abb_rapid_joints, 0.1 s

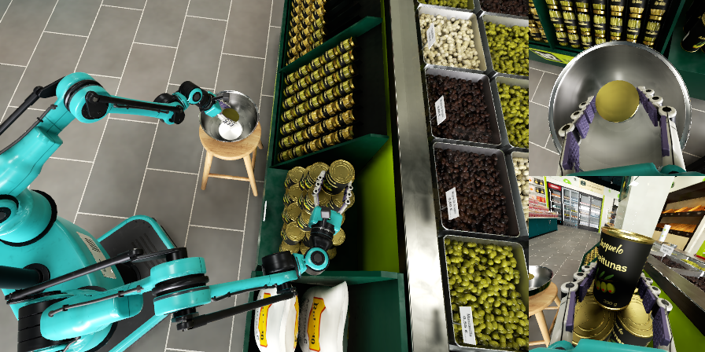R joints 26 62 139 84 58 93, 814 -316 868, 84 53 -9, 53 -85 0, 70. L joints 7 75 143 16 61 150, 797 212 587, 51 -18 -84, -33 -95 0, 75. Torso joints 26. Camera 390 -405 1759, 27 25 -93, 77 -63 6
T_ROB_R: MoveAbsJ [25.7,61.9,138.6,84.2,58.1,92.7], vmax, fine, tool0;
T_ROB_R: g_MoveTo 69.9;
T_ROB_L: MoveAbsJ [7.1,74.8,142.7,15.8,61.0,149.8], vmax, fine, tool0;
T_ROB_L: g_MoveTo 74.8;
Set_torso [26.2];

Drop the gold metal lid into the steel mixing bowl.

T_ROB_R: MoveAbsJ [25.7,61.9,138.6,84.2,58.1,92.8], vmax, fine, tool0;
T_ROB_R: g_MoveTo 65.7;
T_ROB_L: MoveAbsJ [7.7,79.8,143.9,15.9,61.3,149.2], vmax, fine, tool0;
T_ROB_L: g_MoveTo 69.0;
